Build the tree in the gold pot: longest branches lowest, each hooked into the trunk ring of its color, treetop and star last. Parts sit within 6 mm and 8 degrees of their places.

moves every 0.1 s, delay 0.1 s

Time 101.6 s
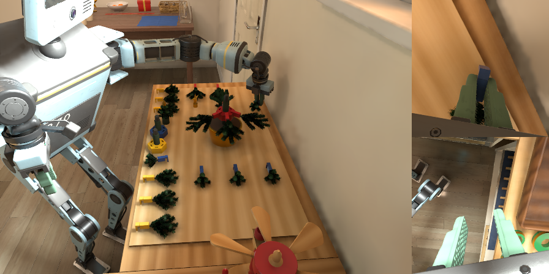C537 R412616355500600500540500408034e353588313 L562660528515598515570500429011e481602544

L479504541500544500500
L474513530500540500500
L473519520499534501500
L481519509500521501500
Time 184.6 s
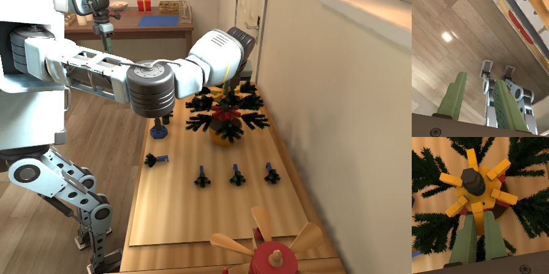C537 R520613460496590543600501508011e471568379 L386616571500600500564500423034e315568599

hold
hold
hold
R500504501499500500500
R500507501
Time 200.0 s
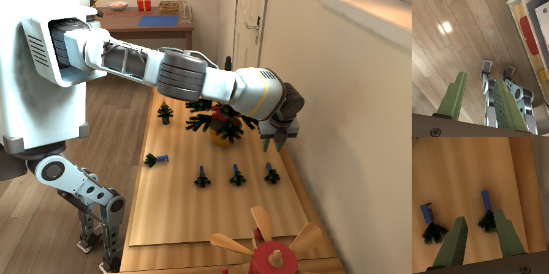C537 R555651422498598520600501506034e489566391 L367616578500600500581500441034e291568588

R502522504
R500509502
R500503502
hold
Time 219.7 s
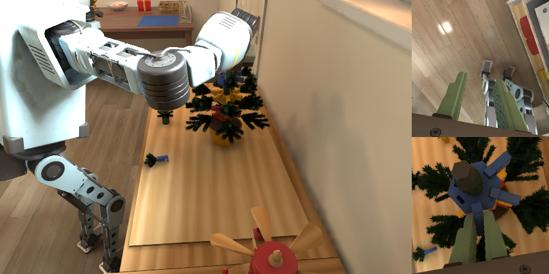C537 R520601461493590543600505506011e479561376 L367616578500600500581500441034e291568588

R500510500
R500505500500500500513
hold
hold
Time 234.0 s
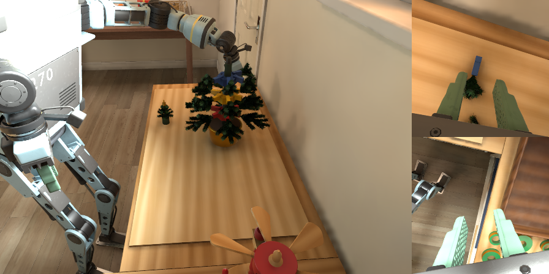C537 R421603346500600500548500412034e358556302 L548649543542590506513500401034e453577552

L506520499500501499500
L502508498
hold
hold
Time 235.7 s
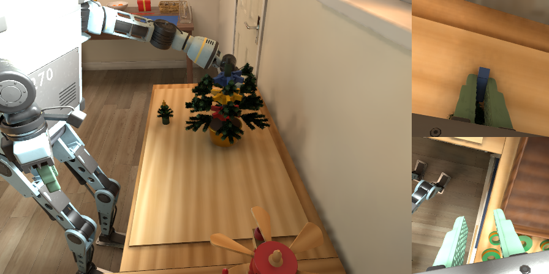C537 R421603346500600500548500412034e358556302 L551668544544590505511500401011e456588541

L500500500
L500495500
L501486500
L500468499500501500500
L498451495500503500500
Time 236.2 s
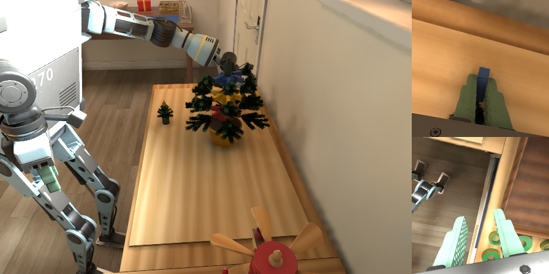C537 R421603346500600500548500412034e358556302 L551661543544590505510500401011e455584546

L494439490500505500500
L490435483500506500500
L486437474500507501500e488467523
L482440467500508501500e490471517
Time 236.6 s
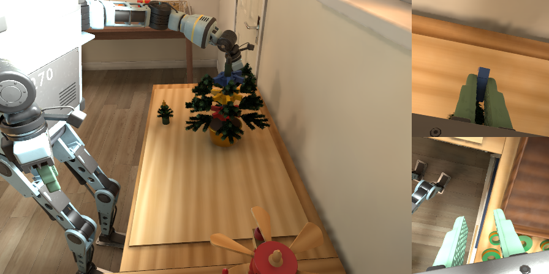C537 R421603346500600500548500412034e358556302 L546635536544590501502500400011e451570558

L479444461500509501500e491476513
L477448457499509500500e493480509
L474455454500509501500
L473455451500510501500
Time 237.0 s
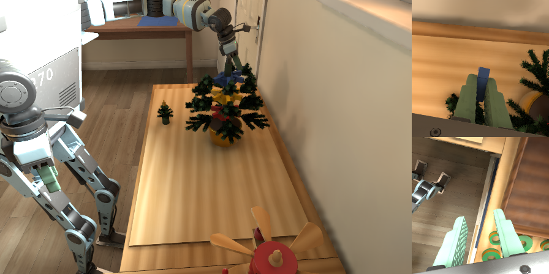C537 R421603346500600500548500412034e358556302 L536612519544590495489500401011e447560563

L471460449500511501500
L470463446499511500500
L469467444499511500500
L469472444500512501500e511486486
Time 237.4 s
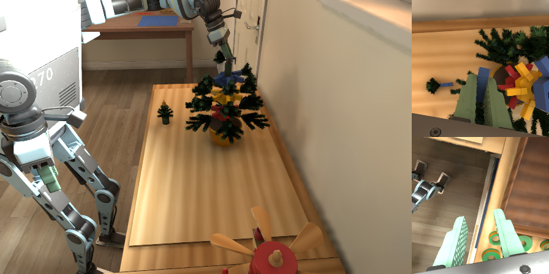C537 R421603346500600500548500412034e358556302 L522596496543590488473500404011e449556560

L470485447500513501500e512489485
L474498454500513501500e510495487
L484507472499509501500
L494508489499504500500
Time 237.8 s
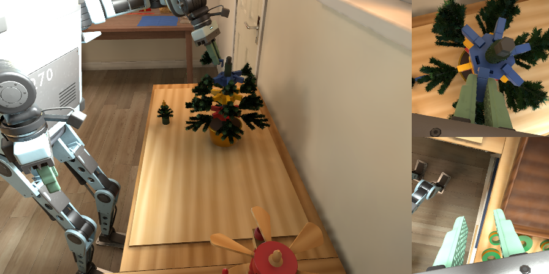C537 R421603346500600500548500412034e358556302 L511593478540590481457500410011e453553555

L498509499
L500503500
hold
hold
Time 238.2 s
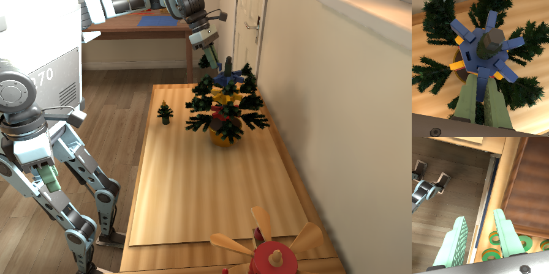C537 R421603346500600500548500412034e358556302 L511595477539590481456500410011e453554555

L502502500502500501500
L503504500503501501500
L503504500
L501504500501500500500
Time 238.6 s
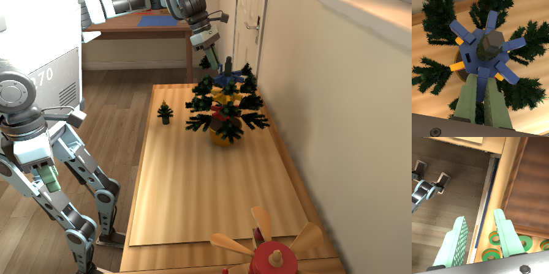C537 R421603346500600500548500412034e358556302 L512597477538591483456502410011e454554553

L500506500
L499508500
hold
hold
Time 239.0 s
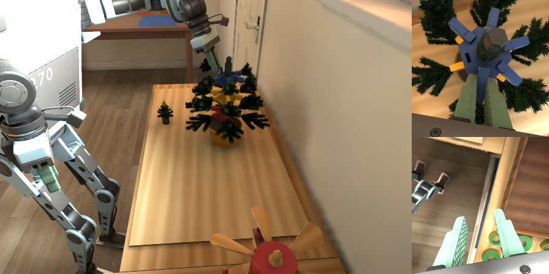C537 R421603346500600500548500412034e358556302 L512599477538591483456502410011e454555553

hold
L500507500
L500512500
L500511500
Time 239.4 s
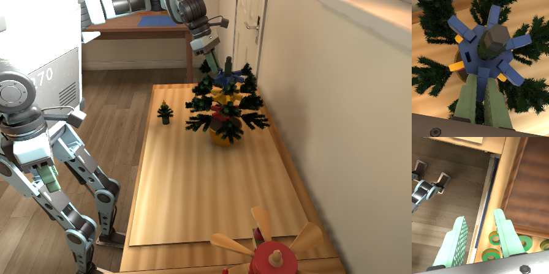C537 R421603346500600500548500412034e358556302 L512602477538591484456503410011e454556553

L500504500500500500513
hold
hold
L501502500
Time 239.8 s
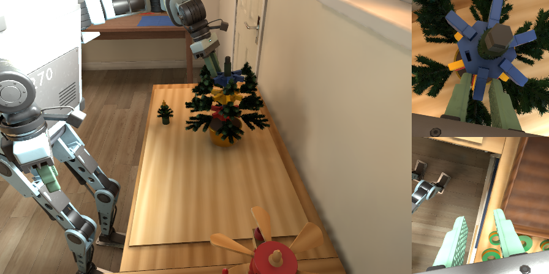C537 R421603346500600500548500412034e358556302 L512602477539591484456503410024e454556554

L501501500500500500510
L502497500
L506490502500501500500
L518483514500503501500
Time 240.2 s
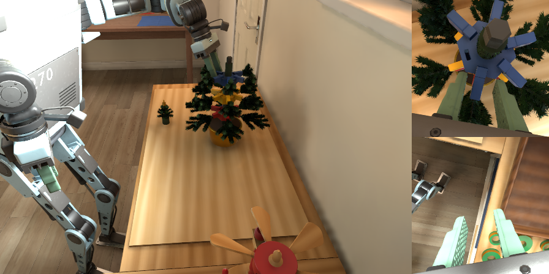C537 R421603346500600500548500412034e358556302 L513601478538591483455503411034e454556553

L528482528500507501500
L530492544500515501500
L526505555501522502500
L518518560501526502500
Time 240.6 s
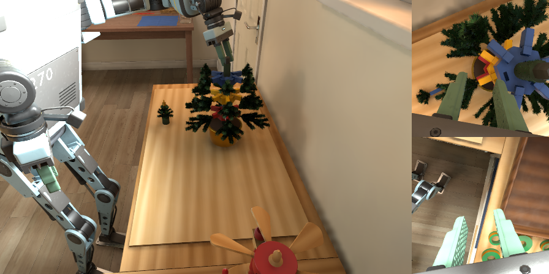C537 R421603346500600500548500412034e358556302 L525598495532592477438502422034e451556558

L510526557501528502500
L503536554502529502500
L498543547502529502500e494512506
L492553539502528501500
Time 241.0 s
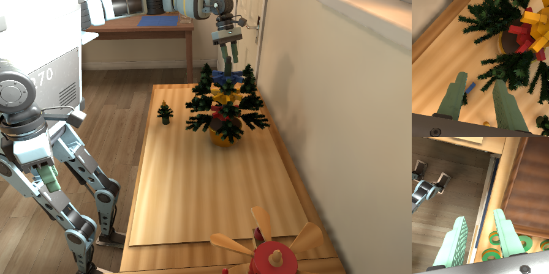C537 R421603346500600500548500412034e358556302 L527612518517593468411500454034e447562563

L489559529502526501500
L487565517502522501500
L488566506502518500500
L490563497501512500500
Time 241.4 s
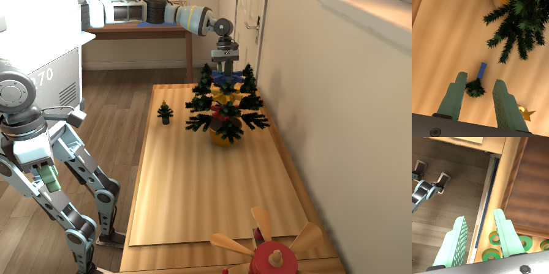C537 R421603346500600500548500412034e358556302 L523639526505594467401500485034e447572562

L493555492501507500500
L497537493
L499519496500501500500
L500507498
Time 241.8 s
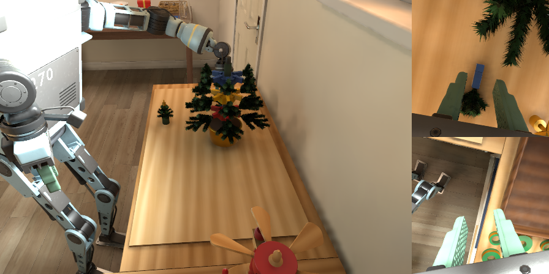C537 R421603346500600500548500412034e358556302 L521656524502595467400500492034e449580557

hold
hold
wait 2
L500507501
L500516502
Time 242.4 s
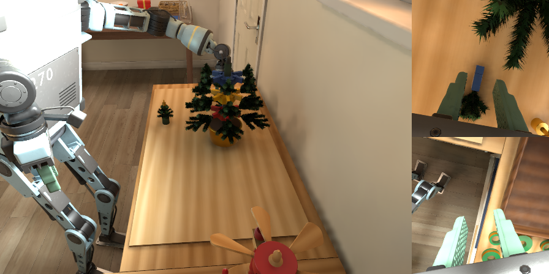C537 R421603346500600500548500412034e358556302 L521657524503595467400500492034e449580557

L500523501
L501525501
L500519501
L500510500500500500466
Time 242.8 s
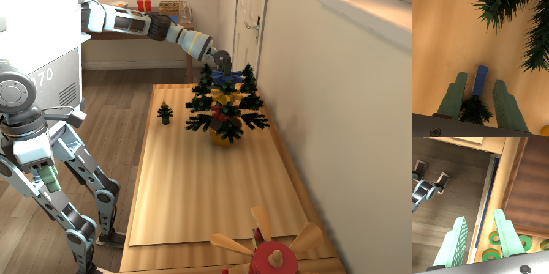C537 R421603346500600500548500412034e358556302 L521667525502595467400500492034e450586553

L500503500
hold
hold
hold
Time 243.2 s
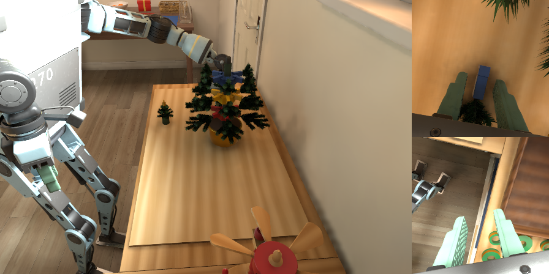C537 R421603346500600500548500412034e358556302 L521668524502594467400500492028e450586552

hold
hold
hold
hold
L500495501
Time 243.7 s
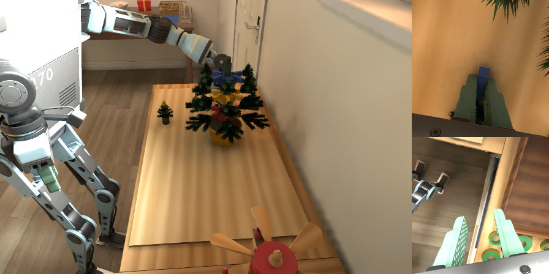C537 R421603346500600500548500412034e358556302 L521668524502594467400500492011e450586552

L500487503
L500469507e496480515
L500452510e493472520
L499440508500500500500
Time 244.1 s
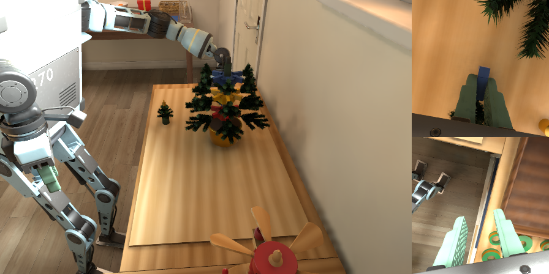C537 R421603346500600500548500412034e358556302 L521656527503595467400500492011e449579558

L500433504
L500433496
L500432487
L500436477
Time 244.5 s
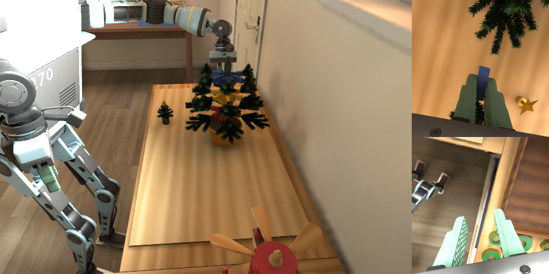C537 R421603346500600500548500412034e358556302 L521627525503594467400500492011e446567564

L500440469
L501444460e512478488
L501449454
L501456449
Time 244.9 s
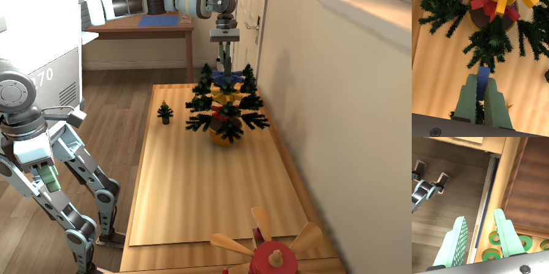C537 R421603346500600500548500412034e358556302 L520605512503594467400500492011e448561562

L501464445500501500500
L501480445
L500496452
L500507470500500500500
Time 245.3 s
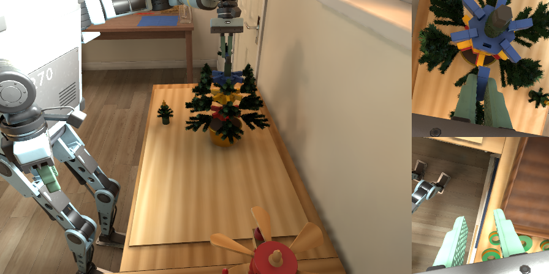C537 R421603346500600500548500412034e358556302 L520593486502595468400500493011e458555548

L500510490
L500508500
hold
hold
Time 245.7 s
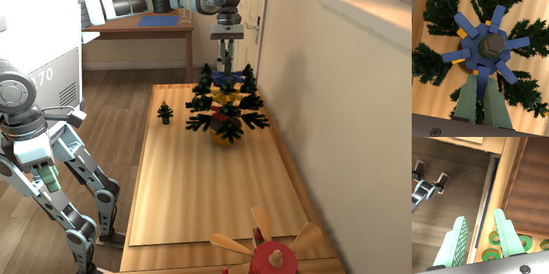C537 R421603346500600500548500412034e358556302 L520595484502595468400500493011e458556547

hold
L502503499500506499500
L504505499500510499500
L503505499500507499500
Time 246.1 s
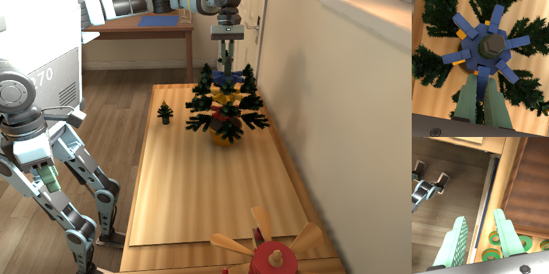C537 R421603346500600500548500412034e358556302 L521597484501595467400501500011e459556546

L501504499500503499500
L500505500
L500507501
hold
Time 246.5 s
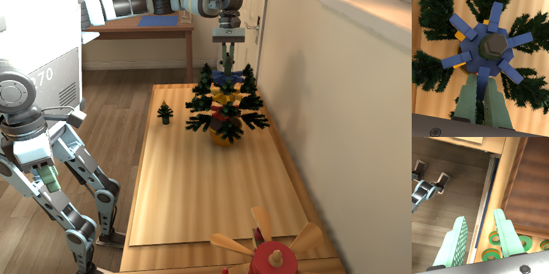C537 R421603346500600500548500412034e358556302 L521599484501595467400502503011e459557546

L500502500
hold
hold
L497506499500494500500
L495512499500488500500
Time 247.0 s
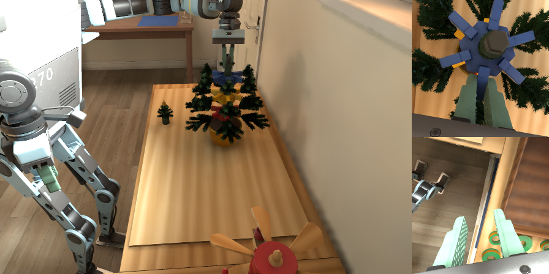C537 R421603346500600500548500412034e358556302 L521600483502595468400502500011e459558546

L497511500500491500500
L499505501500497500513
hold
hold
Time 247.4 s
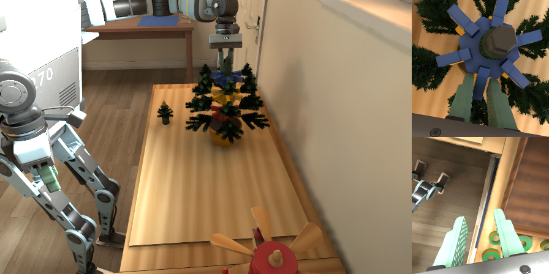C537 R421603346500600500548500412034e358556302 L520603484504595468400502491024e458559548

hold
L500499500500500500514
L500495499
L499487500
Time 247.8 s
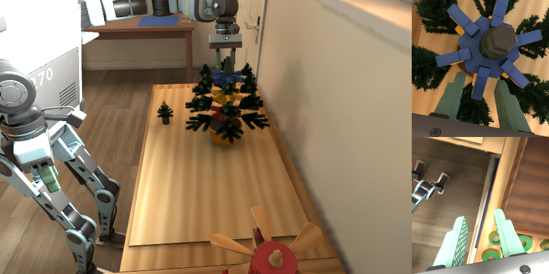C537 R421603346500600500548500412034e358556302 L520602483504595468400502491038e458559548

L495470501e499484501
L487456503502500500500
L467462508505500501500
L448479513507500502500
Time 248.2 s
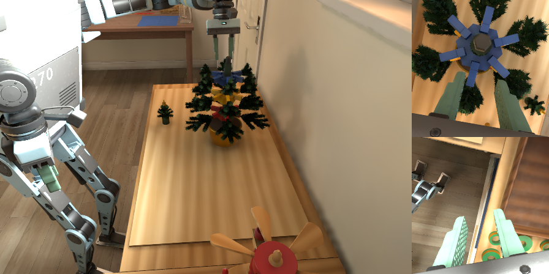C537 R421603346500600500548500412034e358556302 L513588485504596471400502492038e455552552

L438499517508500502500
L436516517508501502500
L438528516508501502500
L440536515508500502500e475508525
